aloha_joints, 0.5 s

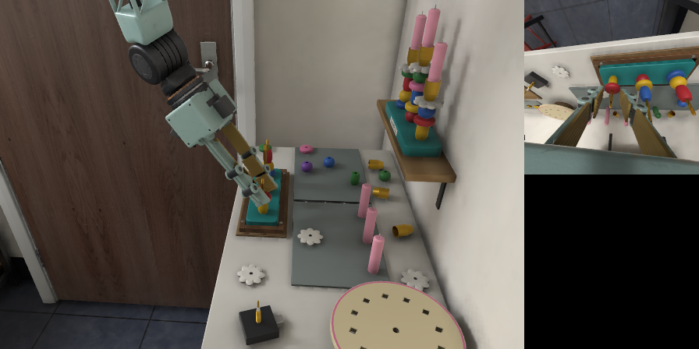R joints -52 48 118 -95 35 158, 648 475 91, 60 -16 -79, 26 97 0, 42. Torso joints 158. Base. Camera 711 -254 599, -7 84 -54, 100 8 -1
[-0.903, 0.846, 2.055, -1.664, 0.604, 2.752, 0.24, 0.158, 0.000, 0.000, 0.000]

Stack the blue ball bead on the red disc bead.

[-0.875, 0.821, 2.033, -1.623, 0.593, 2.670, 0.28, 0.158, 0.000, 0.000, 0.000]
